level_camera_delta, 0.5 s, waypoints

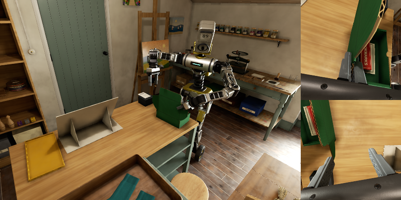R 40 510 1192, 3 98 -20, -59 -15 -80, 71. L 239 658 1089, -58 64 50, 66 1 75, 3. Base. Camera 845, 2 48 88, 100 -4 0

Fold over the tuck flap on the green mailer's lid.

R538494443504503516500 L498500497504488497501 B500500500
